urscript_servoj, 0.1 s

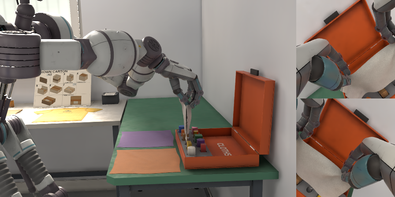R joints 107 30 -89 102 50 -53 48, 777 94 222, 14 10 -99, 80 57 17, 0, tips 23 61 150, 30 76 153, 6 71 153. L joints 61 44 -33 124 22 -96 55, 710 252 226, 17 5 -99, -95 -26 -17, 0, tips 23 -53 153, 30 -74 154, 5 -64 155. Torso joints 468. Camera 1138 -1027 461, -41 89 -18, 91 42 -4
servoj([1.8712, 0.5216, -1.5601, 1.7741, 0.8764, -0.9204, 0.8392]) # right
rq_move(255) # right
set_thumb([0.023, 0.061, 0.150]) # right
set_index([0.030, 0.076, 0.153]) # right
set_middle([0.006, 0.071, 0.153]) # right
servoj([1.0628, 0.7734, -0.5691, 2.1593, 0.3785, -1.6779, 0.9665]) # left
rq_move(255) # left
set_thumb([0.023, -0.053, 0.153]) # left
set_index([0.030, -0.074, 0.154]) # left
set_middle([0.005, -0.064, 0.155]) # left
set_torso([0.468])

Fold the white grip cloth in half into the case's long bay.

servoj([1.8670, 0.5201, -1.5609, 1.7696, 0.8730, -0.9170, 0.8380]) # right
set_thumb([0.022, 0.064, 0.149]) # right
set_index([0.030, 0.074, 0.153]) # right
set_middle([0.006, 0.070, 0.153]) # right
servoj([1.0591, 0.7726, -0.5705, 2.1552, 0.3747, -1.6716, 0.9666]) # left
set_thumb([0.022, -0.064, 0.149]) # left
set_index([0.030, -0.070, 0.153]) # left
set_middle([0.006, -0.058, 0.152]) # left
